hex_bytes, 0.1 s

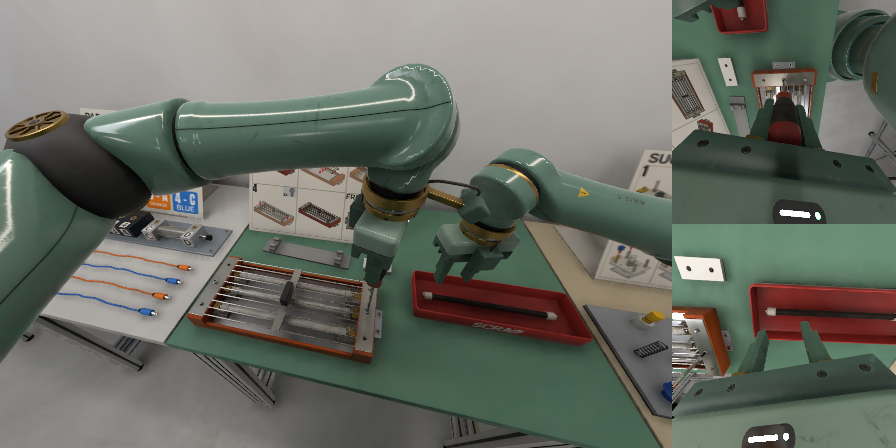R 229 371 254, -1 100 0, 100 1 8, 46. L 62 280 207, -1 100 1, -45 0 -89, 29. Base. Head -8 43. Camera 472, 0 68 73, 100 0 0

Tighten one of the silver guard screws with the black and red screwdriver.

80080080080080080095F7FC7FB8007F97FEA37FFB800800800800800
